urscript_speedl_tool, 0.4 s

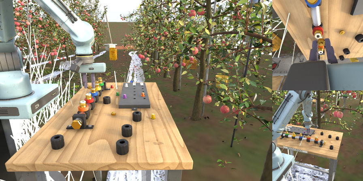R -199 188 675, 1 100 0, 100 -1 10, 18. Camera 1155, 0 30 95, 100 0 0

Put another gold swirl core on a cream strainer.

speedl(in_tool([-0.001, -0.018, 0.022, 0.00, 0.00, 0.00]), a=5)
rq_move(226)
